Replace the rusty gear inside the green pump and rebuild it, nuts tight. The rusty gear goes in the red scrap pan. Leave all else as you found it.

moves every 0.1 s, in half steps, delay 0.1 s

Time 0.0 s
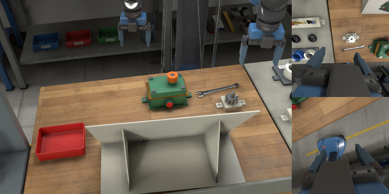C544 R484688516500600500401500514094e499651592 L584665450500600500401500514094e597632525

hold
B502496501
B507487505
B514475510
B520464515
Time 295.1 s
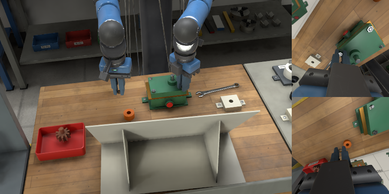C544 R470687446500600500599500486012e460641525 L525691453500600500445500583012e550642528

L498498500500614500500
L498500500500616500500
L498500500500614500500
L498500500500614500500
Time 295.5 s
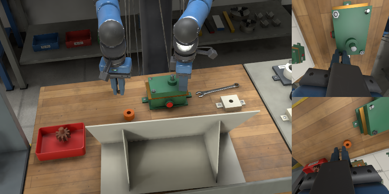C544 R470687446500600500599500486012e460641525 L525692453500600500539500592012e550642528

L498500500500614502500
L498500500500614502500
L498500500500608500500
L498500500500566500500
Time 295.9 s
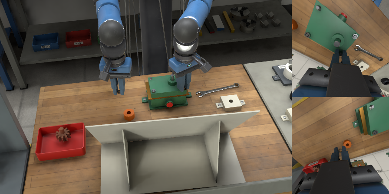C544 R470687446500600500599500486012e460641525 L525692453500600501592500540012e550642528

L498498498500524502500
hold
hold
L498498498498500500510
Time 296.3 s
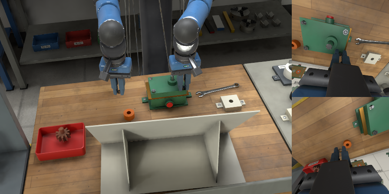C544 R470687446500600500599500486012e460641525 L525692453500600501599500511012e550642528

hold
hold
hold
hold
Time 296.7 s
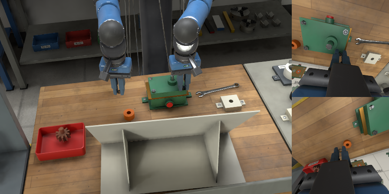C544 R470687446500600500599500486012e460641525 L525691453500600500599500511020e550642528

hold
L502500502
L502490502
R502498502 L502478502500498500514
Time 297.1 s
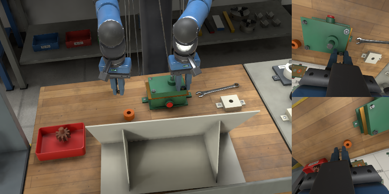C544 R470687446500600500599500486012e460641525 L524691453500600500599500511022e550642528

R509498507 L502470502500488500500
R520498516 L504470503500474500500
R538498532 L511484505500448500500
R556496546 L517500508500424500500
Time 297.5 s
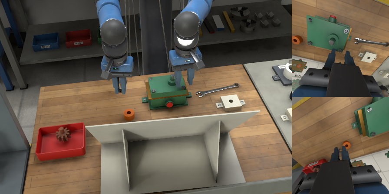C544 R472686448500600500599500486012e461641526 L525686453500600500598500521036e550642528

R571494556 L519506510502412500500
R578494561 L519506510500408500500
R573496558 L519506510500406500500
R562496549 L519508510500406500500
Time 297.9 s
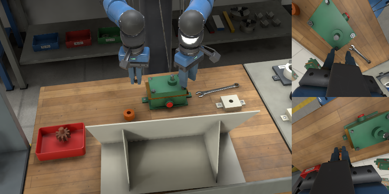C544 R489685461499600499599501486012e466645536 L530687455500600500559500581036e553644531

R542498535 L519508510500406500500
R525500521 L519508508500406500500
R511500509 L517510508500406500500
L517510510500406500500
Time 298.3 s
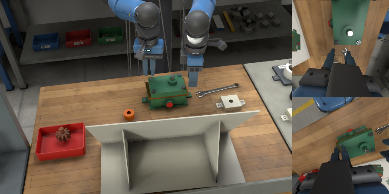C544 R497685467500600500599500486012e467646539 L534688457500600500500500600036e554645533

R500498500 L519510510500408500500
L521510510500406500500
L519510510500406500500
L519508508500406500500
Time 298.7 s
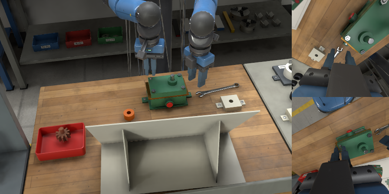C544 R497685467500600500599500486012e467646539 L538691459500600500434500575036e556646536

L519508508500406500500
L519510510500406500500
L519510510500406500500
L519510510500406500500
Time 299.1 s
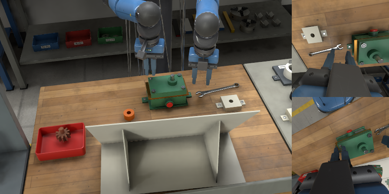C544 R497685467500600500599500486012e467646539 L543693461500600499400500504036e558647539

L519510510500408500500
L519510510500408500500
L519510510500406500500
L519510510500406500500
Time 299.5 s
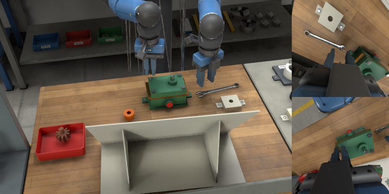C544 R497685467500600500599500486012e467646539 L546695462500600500417500445036e559648541

L519510510500406500500
L519510510500406500500
L517508508500410500500
L515508508500418500500
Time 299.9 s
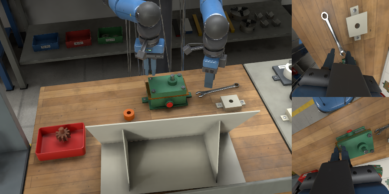C544 R497685467500600500599500486012e467646539 L551697464500600500474500403036e560648543

L513506507500440500500
L508504503500464500500
L502502502500482500500
L500500502
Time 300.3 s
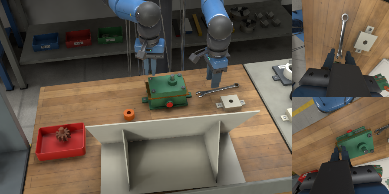C544 R497685467500600500599500486012e467646539 L554699466500600500522500402036e561649545

hold
hold
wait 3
R500508502
R500516502
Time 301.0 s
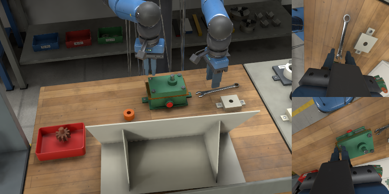C544 R497685467500600500599500486012e467646539 L554699466500600500523500403036e561649545

R500522500
R500522500
R500516500
R500510500
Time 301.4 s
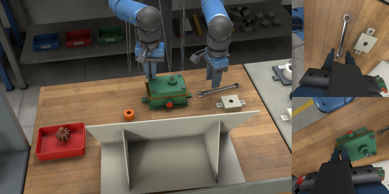C544 R497690468500600500599500486012e467646540 L554699466500600500523500403036e561649545

R500506500
hold
hold
hold
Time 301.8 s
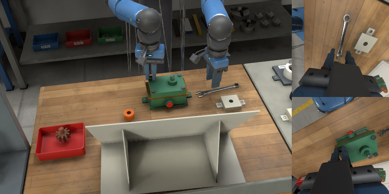C544 R497690468500600500599500486012e467646540 L554699466500600500523500403036e561649545

R500502500500548500500 L508504501
R500502500500594500500 L516512502498498500500
R500502500500610500500 L514526502
R500502500500614500500 L508538503
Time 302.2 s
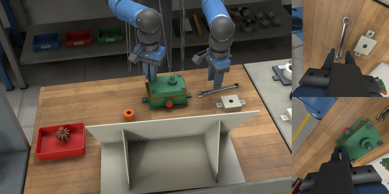C544 R497690467500600500577500436012e467646540 L556702466500600500524500403036e562649546

R500502500500614498500 L502540502
R500502500500614498500 L500536500
R500502500500612500500 L500524498
R500502500500614500500 L500512500
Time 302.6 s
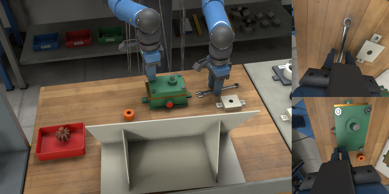C544 R498691467500600500502500400012e467646540 L556710466500600500524500403036e562649546

R500502500500614500500 L500504500
R500504500500612500500
R500504500500612500500
R500504500500614500500
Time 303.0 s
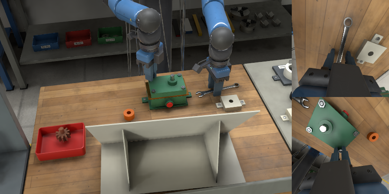C544 R497691467500600499425500433012e467646540 L556710466500600499524499403036e562649546

R500504500500614500500
R500504500500612500500
R500504500500612500500
R500504500500614500500
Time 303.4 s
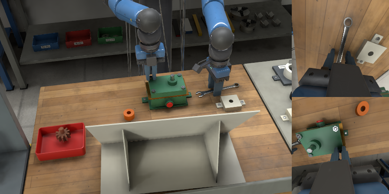C544 R497691467500600499401500513012e467646540 L556710466500600499524499403036e562649546

R500504500500614500500
R500504500500612498500
R500504500500612498500
R500504500500612500500
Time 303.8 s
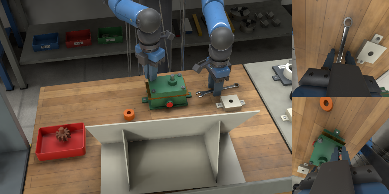C544 R497691467500600500436500577012e467646540 L556710466500600499524499403036e562649546

R500504500500614500500
R500504500500614500500
R500504500500612500500
R500504500500612500500
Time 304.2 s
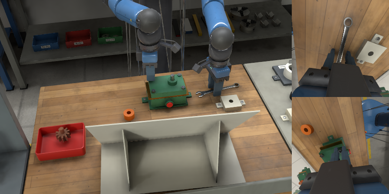C544 R497691467500600500527500596012e467646540 L556710466500600499524499403036e562649546

R500504500500614500500
R500504500500606500510 L500500500500500500464
R500504500500564500508
R500502500500524500500
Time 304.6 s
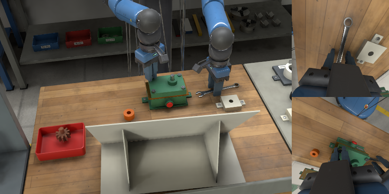C544 R497691468500600500583500556019e467646540 L556710467500600500524500403028e562649547

hold
hold
hold
R500500502500492500500
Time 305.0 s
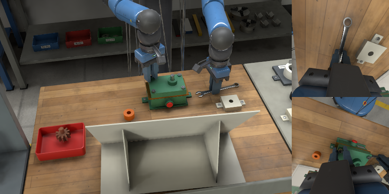C544 R497691467500600500584500554020e467646540 L556710466500600499524499403013e562649547

R500500502500450500500
R500500500500408500500
R500498500500390500500
R500498500500386500500
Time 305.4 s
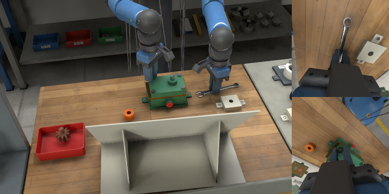C544 R497691468500600500540500592020e467646540 L556710466500600499524499403013e562649547

R500500500500386500500
R500500500500386500500
R500500500500386500500
R500498500500386500500
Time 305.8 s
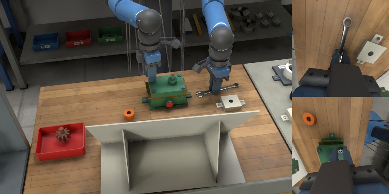C544 R498691468500600500466500594020e467646540 L556710466500600499524499403013e562649547

R500498500500386500500
R500500500500386500500
R500500500500386500500
R500500500500386500500
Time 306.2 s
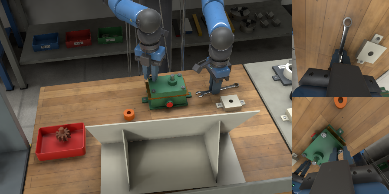C544 R498691467500600499403500523020e467646540 L556710466500600499524499403013e562649547

R500498500500386500500
R500498500500386500500
R500500500500386500500
R500500500500386502500
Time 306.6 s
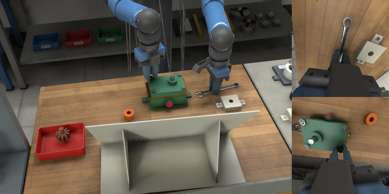C544 R498691467501600500420500441020e467646540 L556710466500600499524499403013e562649547

R500498500500386502500
R500498502500386500500
R500500502500386500500
R500500500500386500500
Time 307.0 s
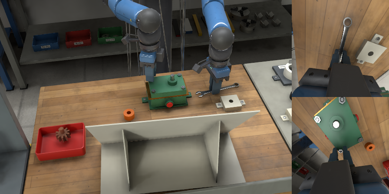C544 R498691468500600500483500401020e467646540 L556710466500600499524499403013e562649547

R500498500500386500500
R500498500500386500500
R500500500500386500500
R500500500500394500480
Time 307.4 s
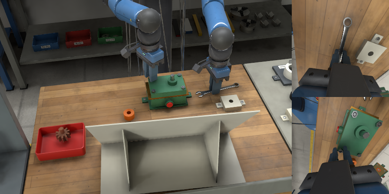C544 R498691468500600500573500431020e467646540 L556710466500600499524499403013e562649547

R500498500500436500500
R500498500500478500500
hold
hold
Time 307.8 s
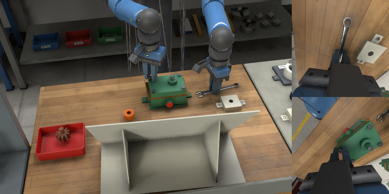C544 R497691468500600500589500455013e467646540 L556710466500600499524499403013e562649547

hold
hold
hold
R500500500500548500500 L500492500
R500500500500598500500 L500480500500498500500
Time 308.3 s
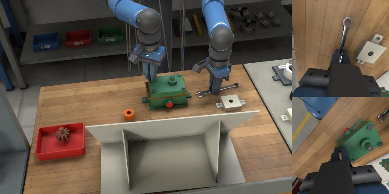C544 R497691468500600500582500442012e467646540 L556710466500600499524499403013e562649547

R500500500500614500500 L500466504500494500500
R500500500500614500500 L499454512500486500500
R500500500500614500500 L499450524500470500500
R500500500500612500500 L498450536502458500500
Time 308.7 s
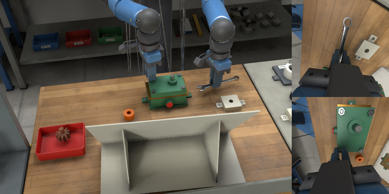C544 R498691467500600500508500400012e467646540 L556700469500600499536499407013e562650549

R500500500500612500500 L498456536502456500500
R500500500500614500500 L498464532502460500500
R500500500500616500500 L499474522500472500500
R500500500500614500500 L500484514500484500500
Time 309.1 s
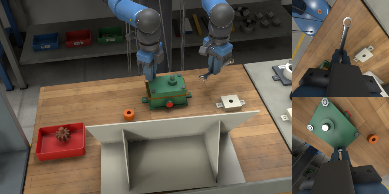C544 R498691467500600500438500422012e467646540 L556693476500600500560500420013e562650553

R500500500500614500500 L501492506500492500500
R500500500500614500500
R500500500500614500500
R500500500500614500500
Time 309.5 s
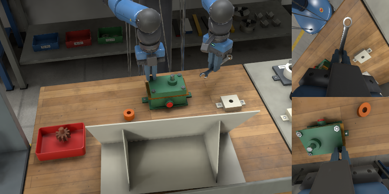C544 R497691467500600500400500498012e467646540 L556691477500600500564499423013e562651555

R500500500500614500500
R500500500500614500500
R500500500500614500500
R500500500500614500500
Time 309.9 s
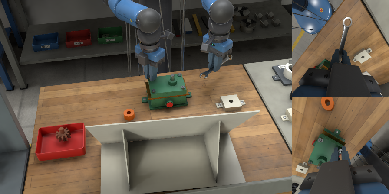C544 R497691467500600500434500575012e467646540 L556691477500600500564499423013e562651555

R500500500500614500500
R500500500500614500500
R500500500500614500500
R500500500500614500500
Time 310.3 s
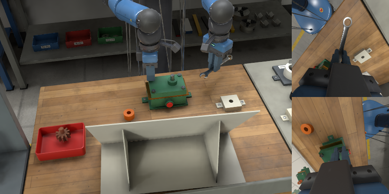C544 R497691467500600500526500597012e467646540 L556691477500600500564499423013e562651555

R500500500500614500500
R500500500500606500510
R500500500500566500508
hold
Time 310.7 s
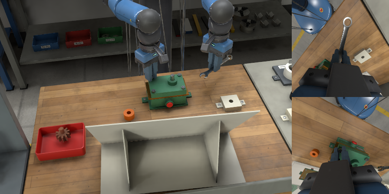C544 R497691468500600500583500556012e467646540 L556691477500600500564499423013e562651555

R500500500500504500500
R500500500500492500500
R500500502500450500500
R500500502500408500500
